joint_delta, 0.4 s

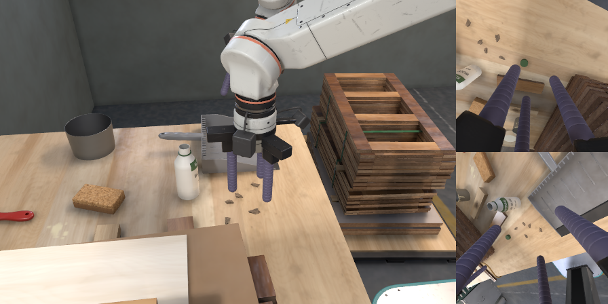R joints 147 4 -17 102 57 -42 -44, 666 -333 999, 36 24 -90, 9 -97 -23, 106. L joints 131 -13 18 70 14 -72 73, 688 3 986, -1 0 -100, -49 87 1, 60. Torso joints 725. Camera 780 525 1433, -7 -81 -58, -100 10 -1

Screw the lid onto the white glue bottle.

R421654642485569689248500 L381488507418433538655500 T501
